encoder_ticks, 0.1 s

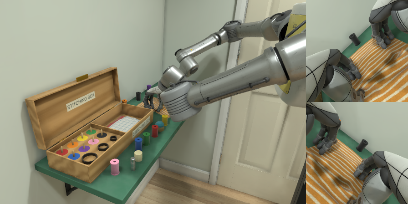R joints 52 71 -73 104 -140 47 -110, 592 -325 16, 1 3 -100, 100 -7 1, 55, tips 13 15 134, 25 86 135, 6 87 135, -11 86 132. L joints 60 6 -79 80 23 -68 74, 614 -196 15, 0 -3 -100, -93 37 -1, 30, tips 16 -31 132, 24 -74 134, 6 -80 134, -11 -79 132. Torso joints 741. Base. Camera 297 808 498, 29 -87 -39, -95 -32 3
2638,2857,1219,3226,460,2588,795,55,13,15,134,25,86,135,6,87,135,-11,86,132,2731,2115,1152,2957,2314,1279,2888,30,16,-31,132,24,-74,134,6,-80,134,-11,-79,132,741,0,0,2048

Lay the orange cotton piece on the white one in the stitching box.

2635,2854,1218,3221,456,2585,798,40,14,21,134,25,86,135,6,89,136,-11,87,132,2729,2113,1151,2953,2315,1283,2888,29,15,-29,133,24,-73,134,6,-76,135,-11,-73,132,741,0,0,2048
